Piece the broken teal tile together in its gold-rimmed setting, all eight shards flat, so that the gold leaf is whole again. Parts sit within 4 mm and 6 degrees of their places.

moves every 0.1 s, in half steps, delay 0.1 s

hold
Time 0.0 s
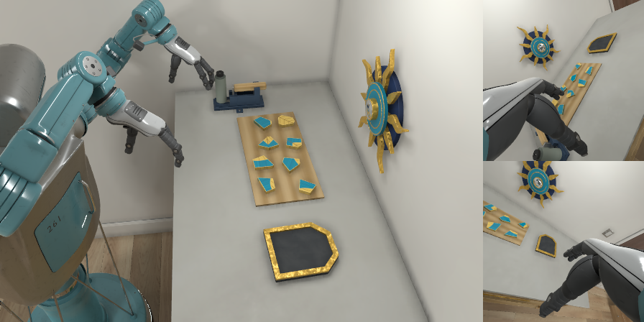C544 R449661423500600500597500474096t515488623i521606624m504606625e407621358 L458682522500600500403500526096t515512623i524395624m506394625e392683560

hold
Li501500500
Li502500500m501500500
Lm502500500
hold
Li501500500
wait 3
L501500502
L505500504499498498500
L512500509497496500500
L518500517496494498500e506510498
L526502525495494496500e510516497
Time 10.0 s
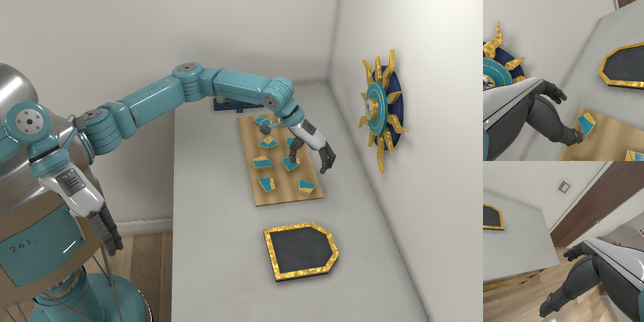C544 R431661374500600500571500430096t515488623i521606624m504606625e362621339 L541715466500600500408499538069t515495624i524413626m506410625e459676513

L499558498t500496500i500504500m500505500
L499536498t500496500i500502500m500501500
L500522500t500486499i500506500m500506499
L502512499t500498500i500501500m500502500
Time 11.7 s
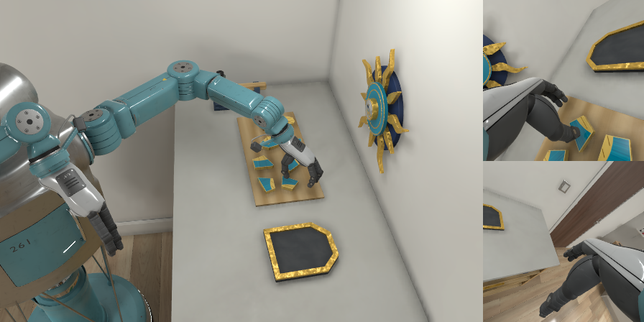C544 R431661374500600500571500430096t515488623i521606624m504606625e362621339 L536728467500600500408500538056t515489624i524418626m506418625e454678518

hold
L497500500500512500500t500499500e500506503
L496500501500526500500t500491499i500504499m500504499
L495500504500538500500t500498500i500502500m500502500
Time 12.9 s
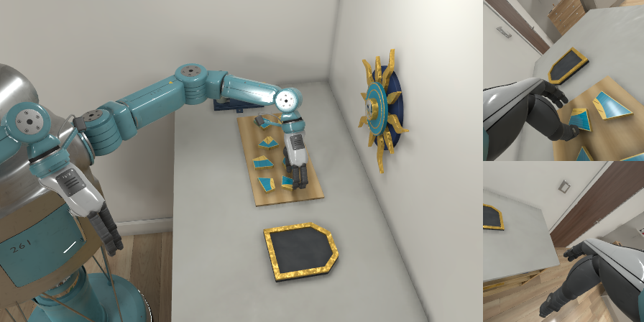C544 R431661374500600500571500430096t515488623i521606624m504606625e362622339 L531728468500600500484500599050t515486624i524421625m506421625e463677510

L491500502500568500500
L492500503500560500500e542486446
L494502502502552499500e535484449
L494500502502540499500
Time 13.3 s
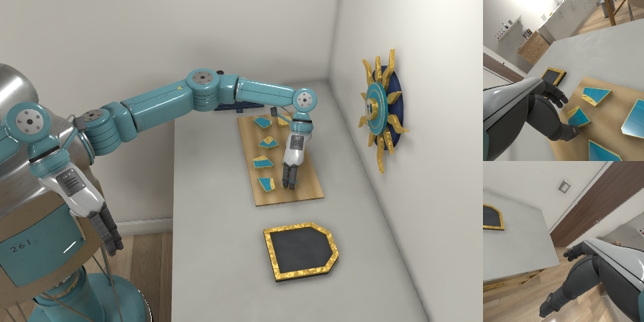C544 R431660374500600500571500430096t515488623i521606624m504606625e362621339 L530728469500600499528500596050t515486624i524421625m506421625e471674499

L496500501501530502500
L496500501501516502500
L496500501
L497500502
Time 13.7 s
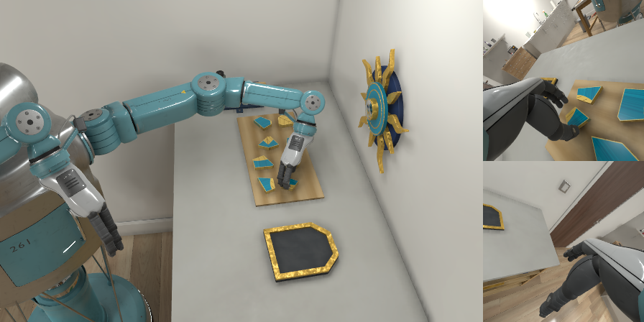C544 R431661374500600500571500430096t515488623i521606624m504606625e362621339 L529728469500600500541500591050t515486624i524421625m506421625e473674495

hold
hold
L500514503
L500526503
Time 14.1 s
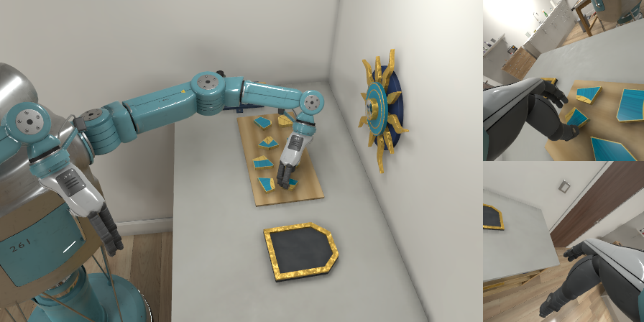C544 R431661374500600500571500430096t515488623i521606624m504606625e362621339 L528728469500600500541500591050t515486624i524421625m506421625e473674495

L501532502
L503530500
L500522500
L500514500
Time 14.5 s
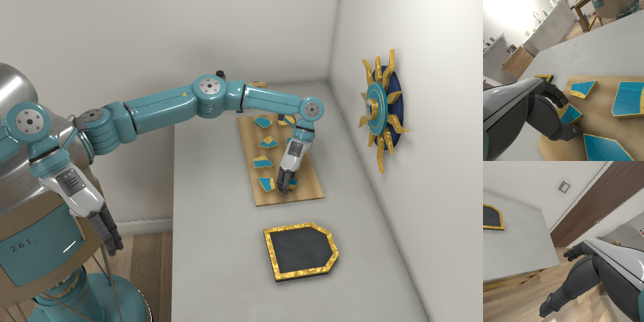C544 R431661374500600500571500430096t515488623i521606624m504606625e362621339 L529735470500600500541500591050t515486624i524421625m506421625e474676494

L500506500
hold
Lm501499501
hold
Li500499501
L501500502t500499501
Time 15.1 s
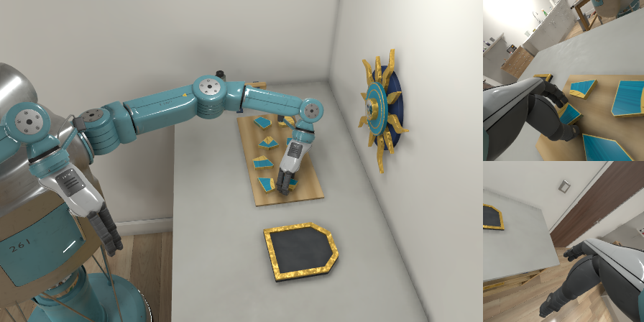C544 R431661374500600500571500430096t515488623i521606624m504606625e362621339 L529735469500600500541500591050t516486624i524421625m506421625e474676494

L501494502
L500494500
hold
hold
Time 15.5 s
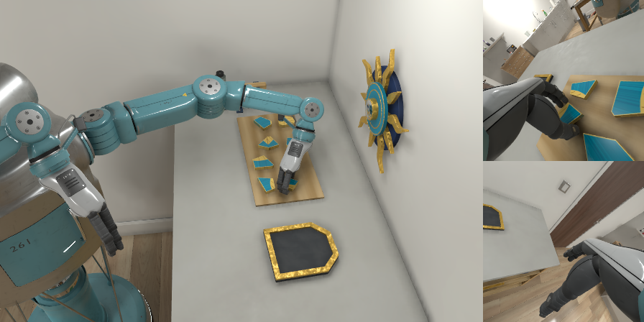C544 R431660374500600500571500430096t515488623i521606624m504606625e362621339 L529734470500600500541500591050t515485625i524420626m507420626e474676494

L500498500t500500499i500501499
Lt500497499i500503499m500503499
Lt500492500i500509500m500509500
Lt500499500i500502500m500503500
Lt500495500i500502500m500502500
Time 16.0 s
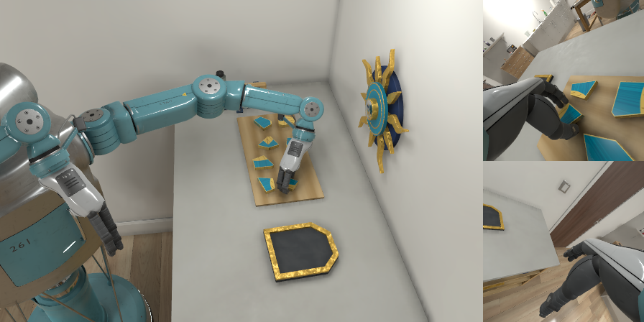C544 R431660374500600500571500430096t515488623i521606624m504606625e362621339 L529734470500600500541500591044t516482624i524424625m507424625e473676494

Lt500493499i500503499m499503499
hold
hold
Lt500494499i500504500m500503499
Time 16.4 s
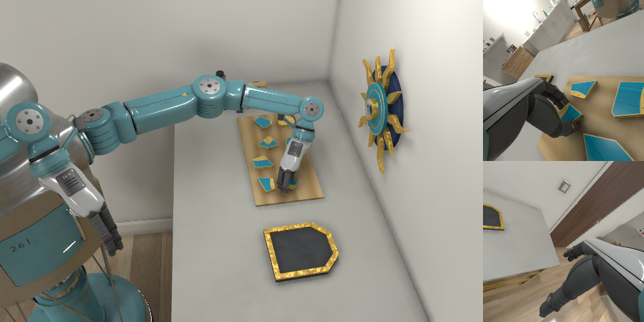C544 R431661374500600500571500430096t515488623i521606624m504606625e362621339 L529734470500600500541500591036t515478624i524426625m506427625e473676494

hold
L500490500
L500478500
L499468496499494498500
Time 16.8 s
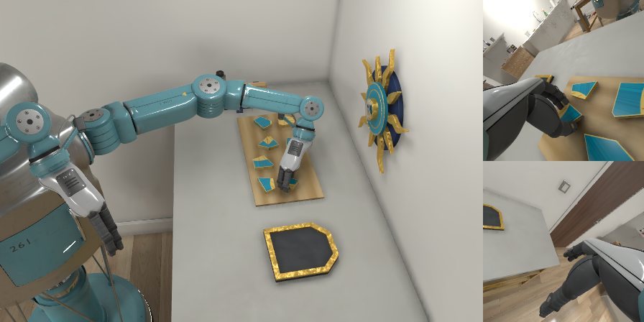C544 R431661374500600500571500430096t515488623i521606624m504606625e362621339 L529732470500600500541500591036t515478624i524427625m506427625e473675495

L498466491500484497500
L497466480500470500500
L496470468500458500500
L495478456500450500500
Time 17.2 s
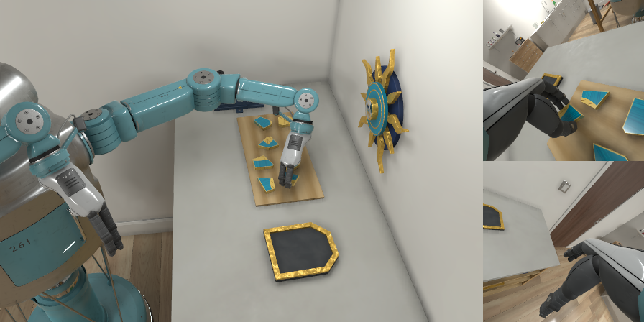C544 R431660374500600500571500430096t515488623i521606624m504606625e362621339 L528725466500600500526500597036t515478624i524427625m506427625e470674500

L493484450500446500500
L494488445498442501500
L493492443497442500500
L491496442497442500500
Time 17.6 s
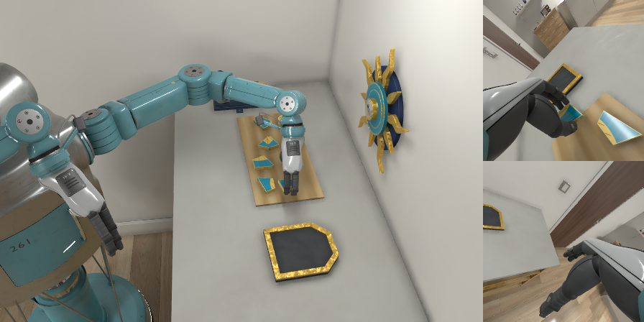C544 R431661374500600500571500430096t515488623i521606624m504606625e362621339 L527722454500600501481499598036t515478624i524427625m506427625e462676510

L491498442498442501500
L494500442498442501500
L493500443500442500500
L493500443500442500500
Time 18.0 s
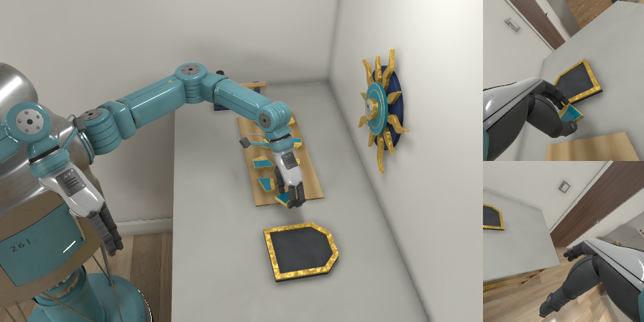C544 R431661374500600500571500430096t515488623i521606624m504606625e362621339 L525722443500600501446499584036t515478624i524427625m506427625e461676512

L493500443497442500500
L494500442497442500500
L494500442498440501500
Re501500502 L494500442500440500500e541482447
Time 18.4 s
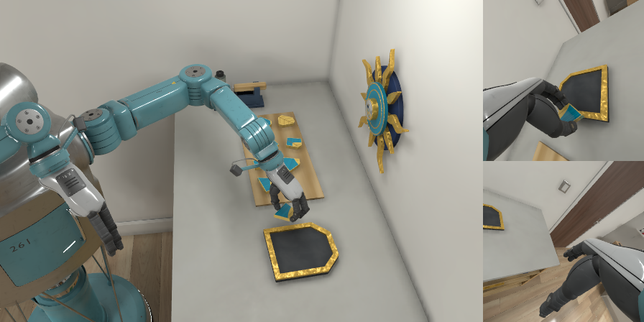C544 R431661374500600500571500430096t515488623i521606624m504606625e362621339 L524722431500600500417500555036t515478624i524427625m506427625e464675508

L494502442500442500500
L495502444499442498500
L492508446500442500500
L493510448499444498500
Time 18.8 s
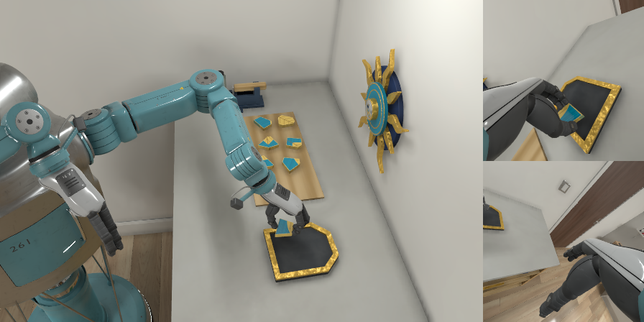C544 R431660374500600500571500430096t515488623i521606624m504606625e362621339 L522723419500600500401500516036t515478624i524427625m506427625e473671495

L494516455500450500500e528486424
L497520472498462501500e519490441
L499520488500474500500
L500516497500486500500
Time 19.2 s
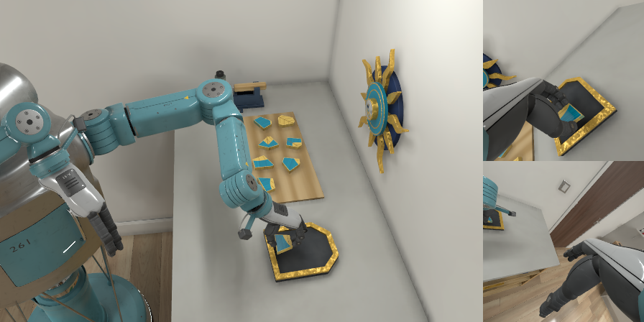C544 R431661374500600500571500430096t515488623i521606624m504606625e362622339 L521727411500600500402500481036t515478624i524427625m506427625e480669477

L500510500t502494499i499504499m500502500
hold
hold
hold
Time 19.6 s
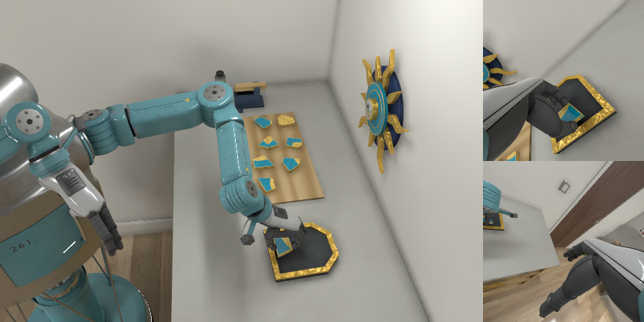C544 R431660374500600500571500430096t515488623i521606624m504606625e362621339 L521728411500600500402500479036t516478624i524427625m506427625e480669477

L500502497496498498500
L501504494495496496500
L500510497
L499512498
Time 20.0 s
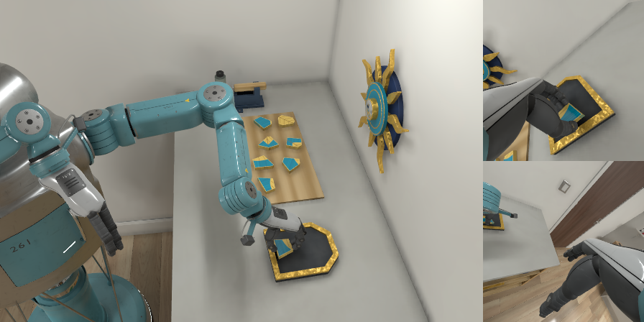C544 R431661374500600500571500430096t515488623i521606624m504606625e362622339 L522729410501600498403501478036t516478624i524427625m506427625e480669477

L500512500t499494499
L500512500
L497508500
L496504498
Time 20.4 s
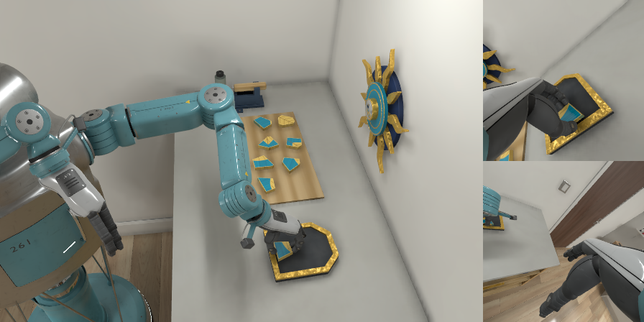C544 R431661374500600500571500430096t515488623i521606624m504606625e362622339 L521732410501600498403501477036t515478624i523427625m506427625e480670476

hold
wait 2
Lt500497500i500502500m500501500
L498498501t501500500i500501500m500501500
L498496501t500501500i500499500m500499500
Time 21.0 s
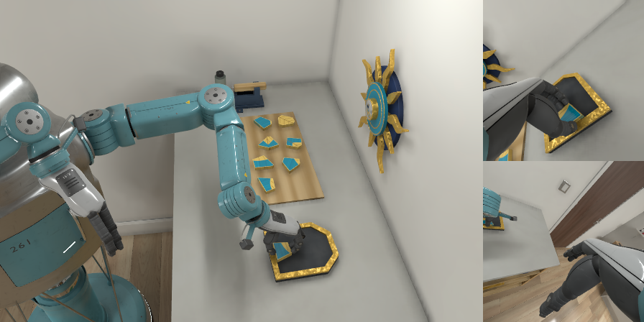C544 R431661374500600500571500430096t515488623i521606624m504606625e362622339 L521732410501600498403501477036t515478624i524427625m506427625e480671476

L500496500t500501500i500498500m500498500
L500496500t500502500i500497500m500497500
L500494500t500504500i500497500m500496500
L500490500
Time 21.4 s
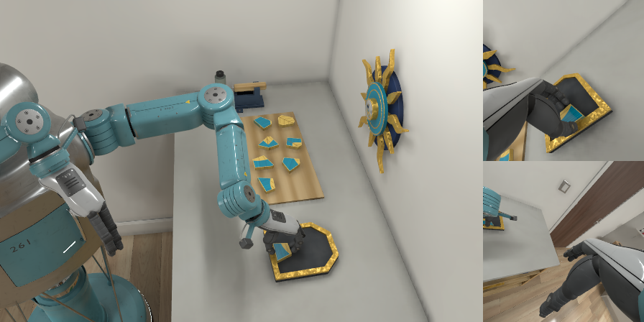C544 R431661374500600500571500430096t515488623i521606624m504606625e362622339 L521731410501600498403501477041t515480625i524425625m506425626e480670477

L500486500m500499500
L500484500
L500484500
L500488500
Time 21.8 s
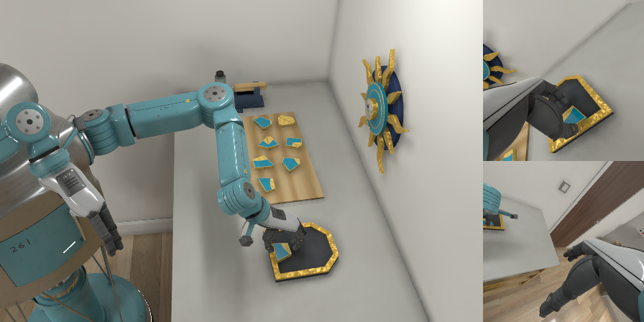C544 R431661374500600500571500430096t515488623i521606624m504606625e362622339 L521728410501600498403501477045t515483624i524423625m506423626e480669477

L500492500
hold
hold
hold
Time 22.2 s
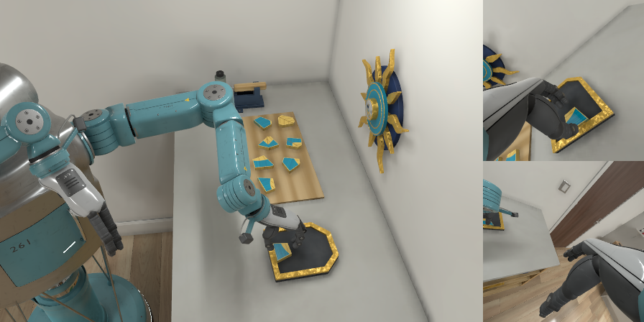C544 R431661374500600500571500430096t515488623i521606624m504606625e362622339 L521727410501600498403501477045t515483625i524423625m506423626e480669477

L500492503500502500500t500505500i500495500m500495500
L498482511500506500500t500511500i500490500m500490500
L497480537500512500500t500510500
L496484568500516500500
L495488601500524500500
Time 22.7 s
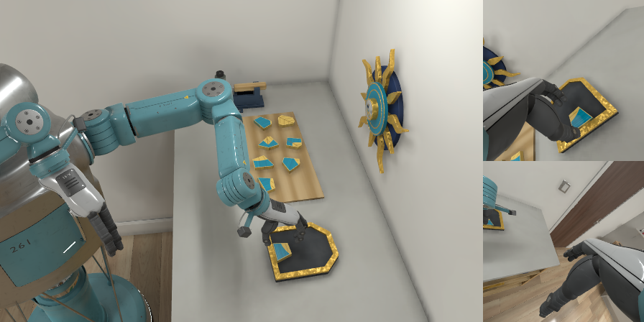C544 R431661374500600500571500430096t515488623i521606624m504606625e362622339 L521724413501600498402501482062t515491625i524415625m506415626e479669482

L492494623500530500500
L491498632501532502500
L491500632501530502500
L491500632503530500500e396548592
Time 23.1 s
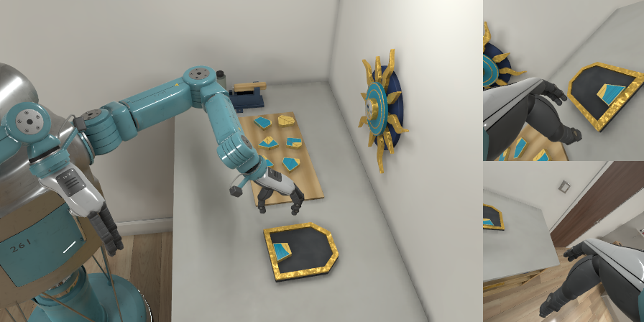C544 R431661374500600500571500430096t515488623i521606624m504606625e362622339 L519722441501600498400501505066t515494625i524413625m506413626e460677513

L489500633503532500500
L489502630501532502500
L491502632501532502500
L491502632503532500500e418530534
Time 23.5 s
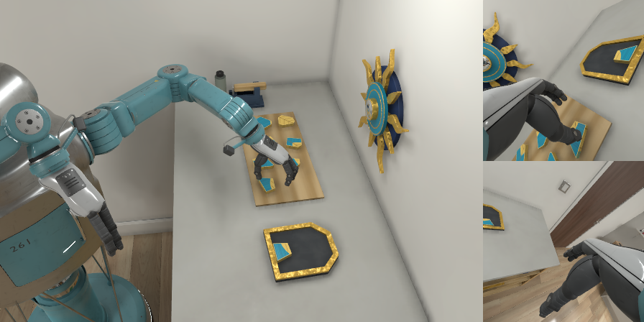C544 R431661374500600500571500430096t515488623i521606624m504606625e362621339 L517722465500600498403500525066t515494625i524413625m506413626e443685525

L491500632502532499500e436530521
L491500632502532499500e452520513
L491500632503532500500e470512507
L491500632503532500500e487506502
